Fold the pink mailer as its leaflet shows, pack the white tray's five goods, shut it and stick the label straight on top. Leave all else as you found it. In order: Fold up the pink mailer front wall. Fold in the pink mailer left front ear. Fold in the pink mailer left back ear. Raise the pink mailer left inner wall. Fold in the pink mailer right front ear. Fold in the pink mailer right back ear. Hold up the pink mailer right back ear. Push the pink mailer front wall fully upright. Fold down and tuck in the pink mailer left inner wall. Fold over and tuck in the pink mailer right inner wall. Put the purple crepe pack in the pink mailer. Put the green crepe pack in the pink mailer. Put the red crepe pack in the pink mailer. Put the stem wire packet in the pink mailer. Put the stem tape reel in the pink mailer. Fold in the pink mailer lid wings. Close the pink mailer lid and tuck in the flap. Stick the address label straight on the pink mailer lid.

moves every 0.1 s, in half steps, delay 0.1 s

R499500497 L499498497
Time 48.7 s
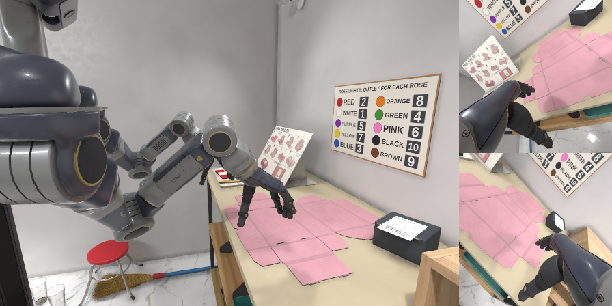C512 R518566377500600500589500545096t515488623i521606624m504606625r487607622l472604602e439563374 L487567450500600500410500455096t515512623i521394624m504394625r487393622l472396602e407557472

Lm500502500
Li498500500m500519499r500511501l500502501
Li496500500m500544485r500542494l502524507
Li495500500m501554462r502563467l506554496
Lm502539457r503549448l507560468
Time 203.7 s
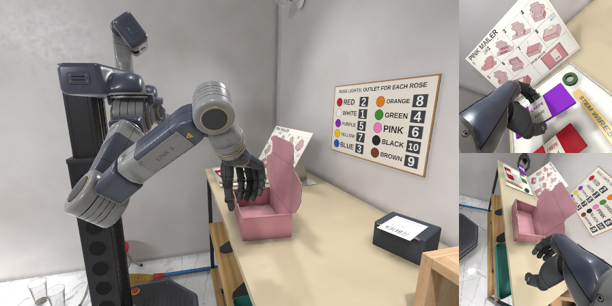C512 R503552371500600500547500588041t515518624i521575626m504575626r488576621l473577609e433545357 L507572565501600500402501482050t515486624i524421625m507421626r490459558l478459553e409526597

L510486370500504500500e595502481
L510494368r499498499e604504472
L510496368499504502500e611504459
L510496368e613504447
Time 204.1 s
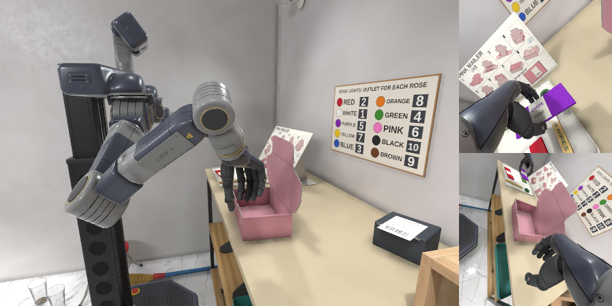C512 R503552371500600500547500588041t515518624i521575626m504575626r488576621l473577609e433545357 L510570537500600501401500484050t515486624i524421625m507421626r490458556l478458551e429525594

L510496368500504500500e611504434
L510496368e608500422
L510496370498504499500e599500411
L512496371e590500402
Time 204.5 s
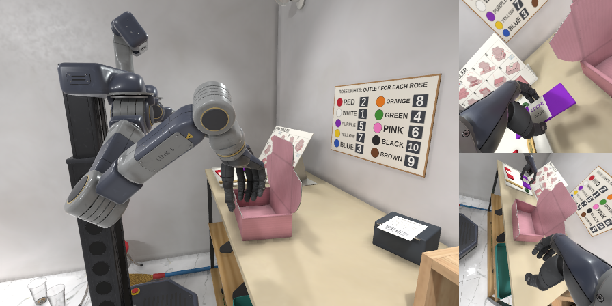C512 R503553371500600500547500588041t515518624i521575626m504575626r488576621l473577609e433545357 L512569512500600501401500487050t515486624i524421625m507421626r490457556l478458551e453526580

L514496370e581498390
L514498370e570494384
L514500370501502498500e558494378
L516498370e546492376
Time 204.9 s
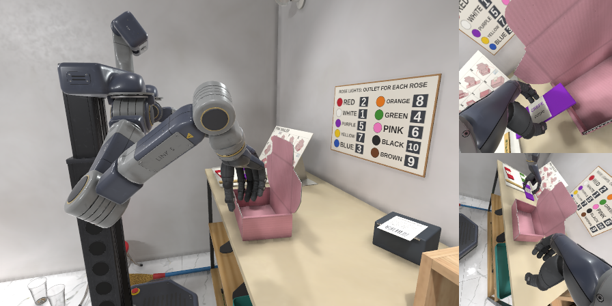C512 R503553371500600500547500588041t515518624i521575626m504575626r488576621l473577609e433544357 L516569483499600500401499488050t515486624i524421625m507421626r490457556l478458551e471525556

L515500372e533488376
L517510381e519494382
L517522392e507498392
L517542413
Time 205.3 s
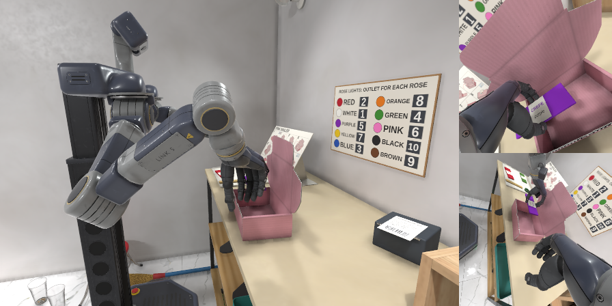C512 R503553371500600500547500588041t515518624i521575626m504575626r488576621l473577609e433545357 L521570452500600501401500488050t515486624i524421625m507421626r490457556l478458551e479523529

L515558436
L509566467
L505566491
L501568503e489528494
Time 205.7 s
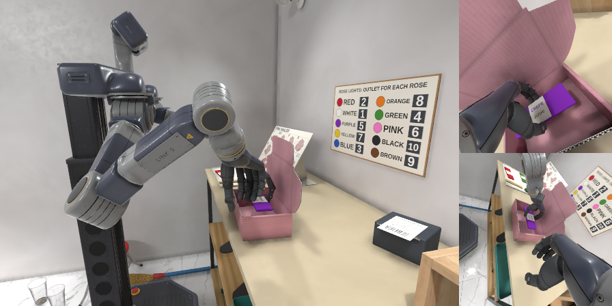C512 R503553371500600500547500588041t515518624i521575626m504575626r488576621l473577609e433545357 L524581440500600501401500488050t515486624i524421625m507421626r490457556l478458551e477527514

L497566503e489526494
L497558503e491524495
L497546503
L499524502
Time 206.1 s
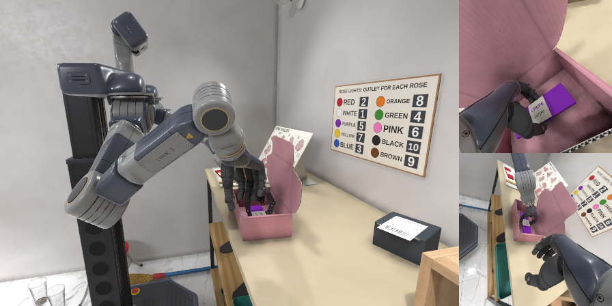C512 R503553371500600500547500588041t515518624i521575626m504575626r488576621l473577609e433545357 L524597440500600501401500489050t515486624i524421625m507421626r490457556l478458551e475533512

L499506502
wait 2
Lt501492499i500504500m500504499
Lt500499500i500500501m500500501
Lt500501500i500498500m500498500
Lt500502500i500497500m500497500
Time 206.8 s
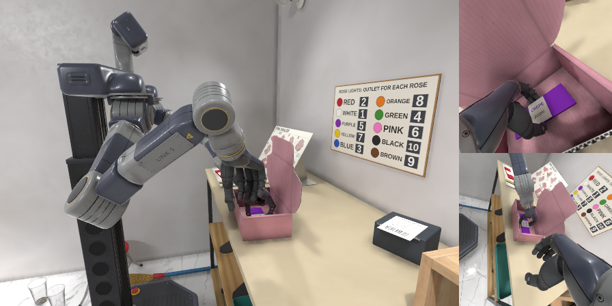C512 R503553371500600500547500588041t515518624i521575626m504575626r488576621l473577609e433545357 L524599440500600500401500489051t515487624i524421626m507421625r490457556l478458551e475534512

Lt500503500i500496500m500496500
Lt500508500i500492500m500491500r500501502l500501501
Lt500509500i500492500m500491500r501503503l501503503
Lt500507500i500492500m500491500r500502506l500501504
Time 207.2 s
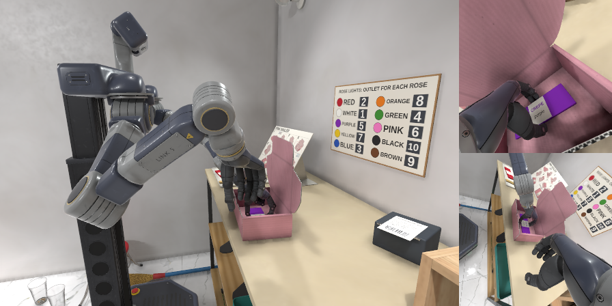C512 R503553371500600500547500588041t515518624i521575626m504575626r488576621l473577609e433545357 L524599440500600500401500489059t515491624i524417626m506417625r490458556l478458551e475534512

Lt500504500i500495499r500501504l500501503
Lt500499500i500498499r500500503l500499504
Li500499500m499500500r500500505l501501505
Lt500491500i500503501m500504500r500500503l501500503
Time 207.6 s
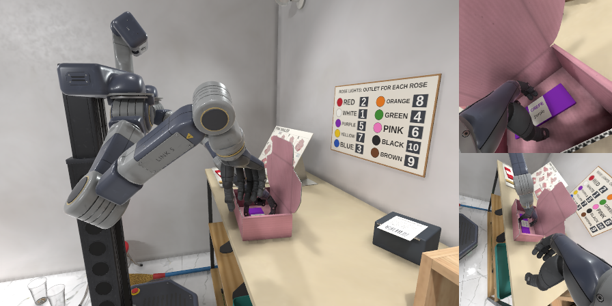C512 R503553371500600500547500588041t515518624i521575626m504575626r488576621l473577609e433545357 L524599440500600500401501489073t515498624i524409625m506410625r490460562l478460556e474534512

L499488504t501486500i499507501m500508500r500499499l501500498
L497466503t501484500i499508501m500509500r500500497l501500497
L497440501t500505500i500500499m500498501r500500502l500500501
L497418501m500495500r500500502l500500502e513462504
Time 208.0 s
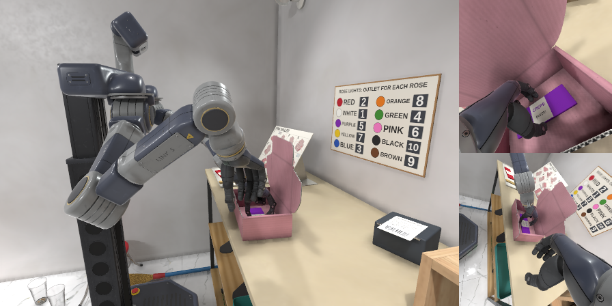C512 R503553371500600500547500588041t515518624i521575626m504575626r488576621l473577609e433545357 L524596440500600500401500489054t516485625i523415626m506417625r490459563l479460556e475533513

L494408513m500495500r500500502l500500502e516456516
L485406533i500499500r500500501l500500501e515462537
L478420564e512474565
L475442595r500500501e505486592
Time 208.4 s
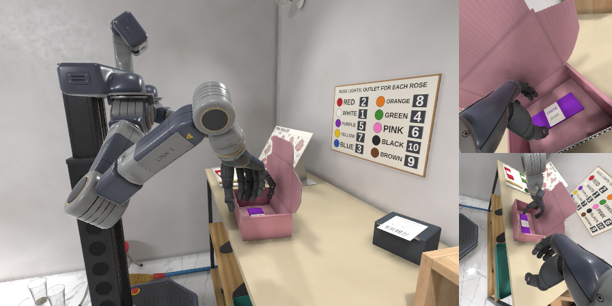C512 R503553371500600500547500588041t515518624i521575626m504575626r488576621l473577609e433545357 L523577443501600500401501489067t515495625i524412625m506412625r490460565l479461559e478525518

L474466616e495496610
L475486625e482506616
L479496626e469512616
L483500627e458508619
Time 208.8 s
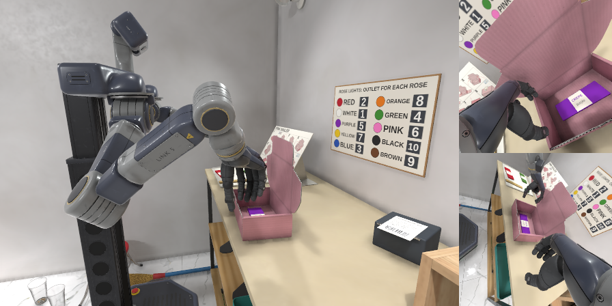C512 R503553371500600500547500588041t515518624i521575626m504575626r488576621l473577609e433545357 L518569463501600500401501489068t515495625i524412625m506412625r490460566l478461559e477524541

L486502628e447506613
L491502628499498502500e437506607
L495502627e430502597
L502502627502496501500e423502590
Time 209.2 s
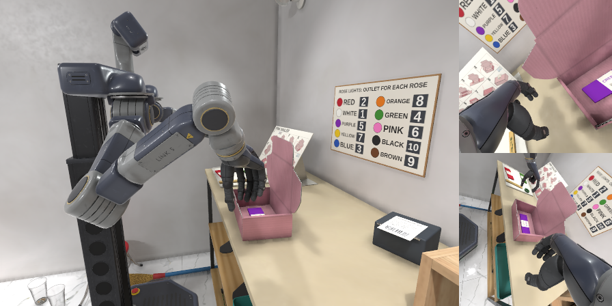C512 R503552371500600500547500588041t515518624i521575626m504575626r488576621l473577609e433545357 L515569493500600500401500488068t515495625i524412625m506412625r490460566l478461559e465526566

L508502627502496501500e418502580
L510504626500496500500e416502569
L510504626500496500500e417498559
L510502626500496500500e420494549
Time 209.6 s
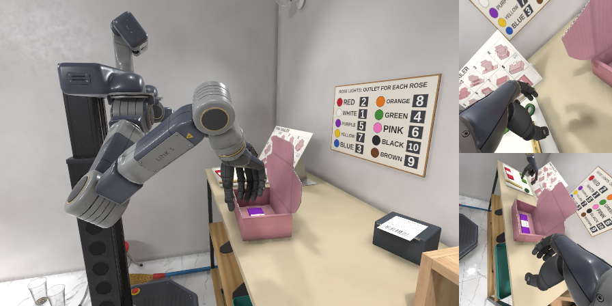C512 R503552371500600500547500588041t515518624i521575626m504575626r488576621l473577609e433545357 L516569518500600500401500486068t515495625i524412625m506412625r490460566l478461559e447526584

L510502626500496500500e425494540
L510502626e430496531
L510502626500496500500e439496524
L510502626e447494518
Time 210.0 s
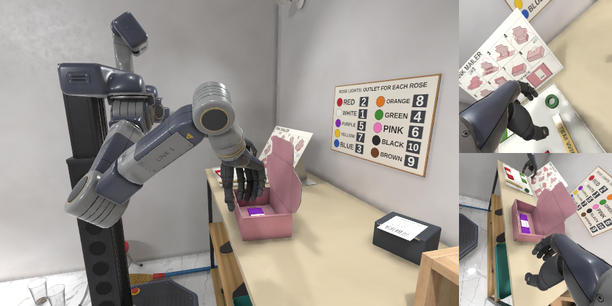C512 R503553371500600500547500588041t515518624i521575626m504575626r488576621l473577609e433545357 L519570548500600500401500483068t515495625i524412625m506412625r490460566l478461559e431525593

L510502626501496498500e458494513
L510502626501496498500
L509506623500496500500
L509512617500496500500
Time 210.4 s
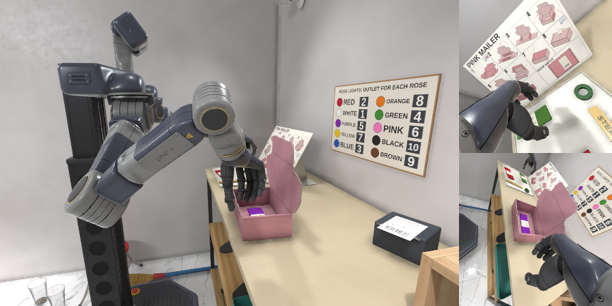C512 R503552371500600500547500588041t515518624i521575626m504575626r488576621l473577609e433545357 L522571576500600500402500480068t515495625i524412625m506412625r490460566l478461559e421524596

L507532593e497514497
L505562554e498524493
L501574522e501532490
L499560504e503530491
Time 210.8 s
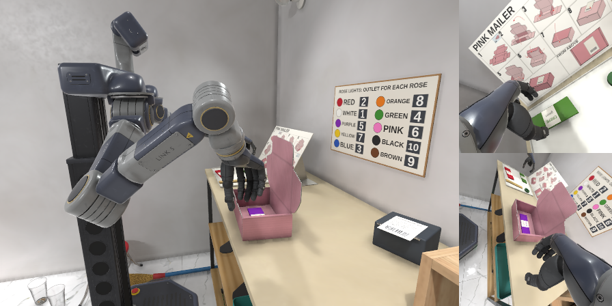C512 R503552371500600500547500588041t515518624i521575626m504575626r488576621l473577609e433545357 L523579596500600499402500479068t515495625i523412625m506412625r490460566l478461559e419527595

L498536499e502516494
L498514499e501508496
L498502499
hold
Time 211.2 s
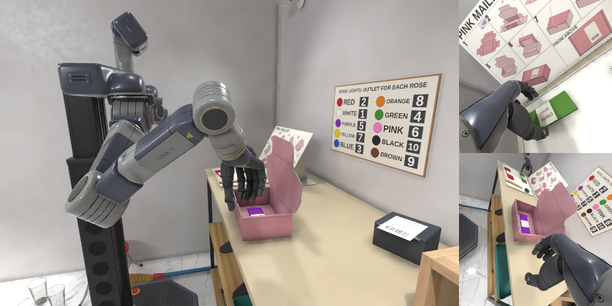C512 R503552371500600500547500588041t515518624i521575626m504575626r488576621l473577609e433545357 L524588597500600500402500479068t515495625i523412625m506412625r490460566l478461559e420531594

hold
L499512502
L500528506
L500536506
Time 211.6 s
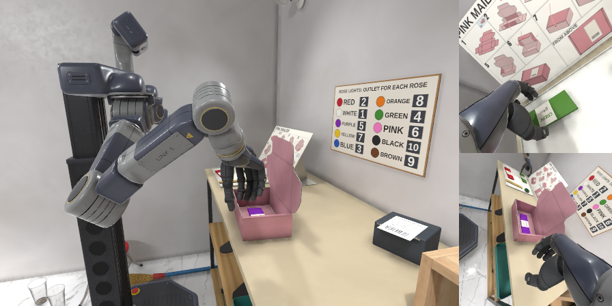C512 R503552371500600500547500588041t515518624i521575626m504575626r488576621l473577609e433545357 L524589597500600500402500479068t515495625i523412625m506412625r490460566l478461559e420532594

L500536506
L499532502
L498524499
L498514499
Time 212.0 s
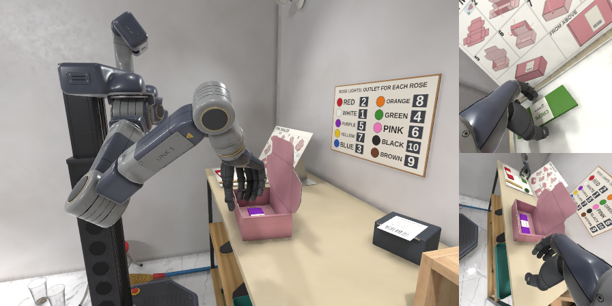C512 R503552371500600500547500588041t515518624i521575626m504575626r488576621l473577609e433545357 L524597598500600500402500479068t515495625i523412625m506412625r490460566l478461559e421536592

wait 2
Lm500499500
Lt500496500i500505500m500504500
Li500506500m500505500
Lt500496500i500506500
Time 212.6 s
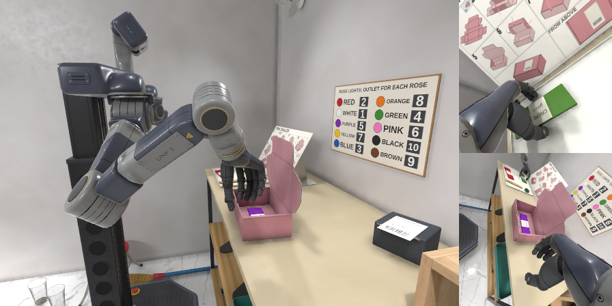C512 R503552371500600500547500588041t515518624i521575626m504575626r488576621l473577609e433545357 L524598598500600500402500479066t515494625i523413625m506412625r490460566l478461559e421537591

Lt500496500i500505500m500505500
Lt500496500i500505500m500505500
Lt500496500i500505500m500505500
Lt500496500i500505500m500505500
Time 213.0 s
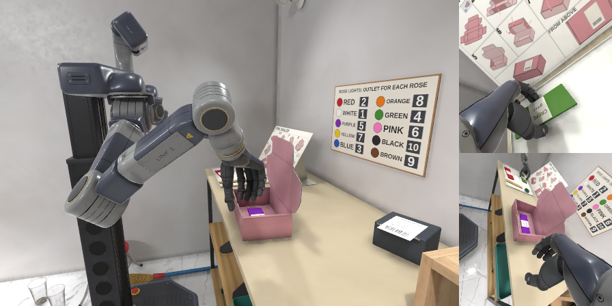C512 R503552371500600500547500588041t515518624i521575626m504575626r488576621l473577609e433545357 L524598598500600500402500479057t515491624i523420625m506418625r490460566l478461559e421537591

Lt500501500i501500500m500505500
Lt500499500m500499500
Lt500493500i500503500m500501500r500500499
Lt501486499i499506499m500503499r500500497l500500497
Lt501484498i499508499m500506499l501500497
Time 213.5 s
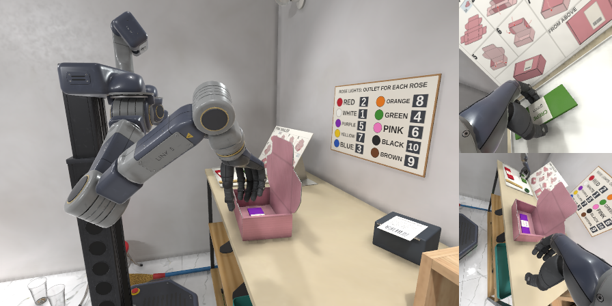C512 R503552371500600500547500588041t515518624i521575626m504575626r488576621l473577609e433545357 L524598598500600500402500479052t515489625i524422625m506422625r490460565l478461559e421537591

L498496499r500500497
L498478499t501485498i499509499m500508498r500500497l501499498e500486506
L498454499l500500498e498474512
L498430487r500500497l500500498e497466514
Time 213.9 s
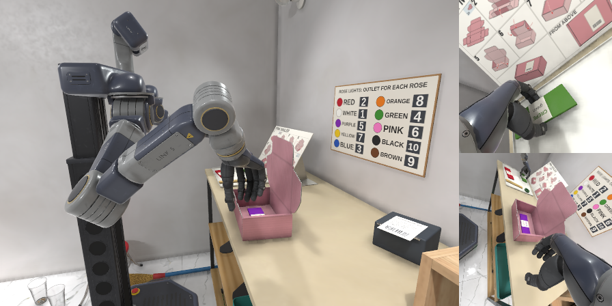C512 R503553371500600500547500588041t515518624i521575626m504575626r488576621l473577609e433545357 L524595598500600500402500479050t515487624i524423625m506422625r490460561l479460555e420536592

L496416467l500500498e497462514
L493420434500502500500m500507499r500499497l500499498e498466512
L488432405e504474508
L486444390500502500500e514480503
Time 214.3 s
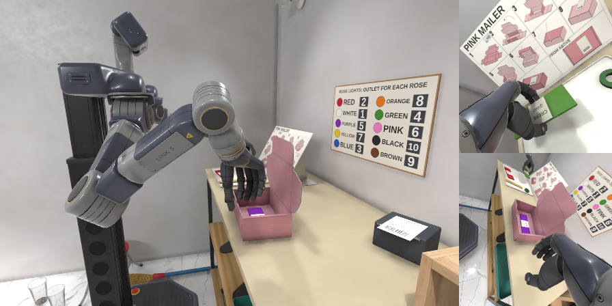C512 R503552371500600500547500588041t515518624i521575626m504575626r488576621l473577609e433545357 L523581590500600500402500479050t515488624i524423625m506423625r490460559l479460553e419528595

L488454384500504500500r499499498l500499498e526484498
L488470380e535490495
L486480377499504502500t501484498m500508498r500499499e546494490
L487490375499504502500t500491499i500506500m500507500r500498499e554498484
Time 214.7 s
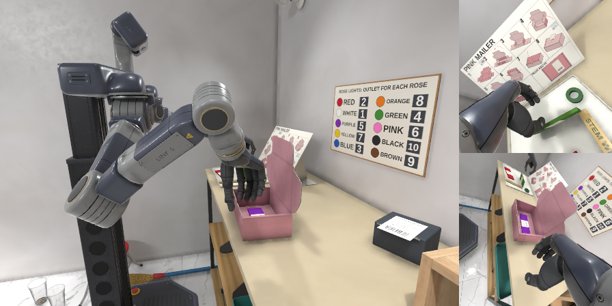C512 R503553371500600500547500588041t515518624i521575626m504575626r488576621l473577609e433545357 L521571565501600500402501481032t516476623i523430624m506428624r490458556l478458551e424525595

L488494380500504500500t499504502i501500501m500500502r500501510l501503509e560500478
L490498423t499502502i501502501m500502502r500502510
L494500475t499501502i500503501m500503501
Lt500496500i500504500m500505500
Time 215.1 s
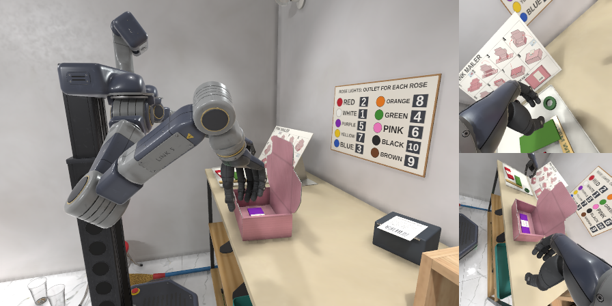C512 R503553371500600500547500588041t515518624i521575626m504575626r488576621l473577609e433545357 L519569541500600501401500483026t515474624i524433625m506432625r490460565l479461559e435525591

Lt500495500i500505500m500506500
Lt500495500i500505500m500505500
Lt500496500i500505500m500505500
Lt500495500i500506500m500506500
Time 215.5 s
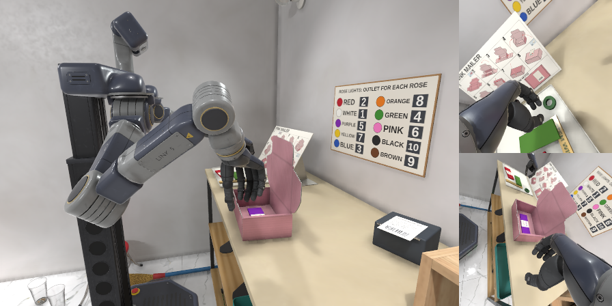C512 R503552371500600500547500588041t515518624i521575626m504575626r488576621l473577609e433545357 L519570542500600501401500484014t515469625i524439626m506439626r490460566l479461560e435525591

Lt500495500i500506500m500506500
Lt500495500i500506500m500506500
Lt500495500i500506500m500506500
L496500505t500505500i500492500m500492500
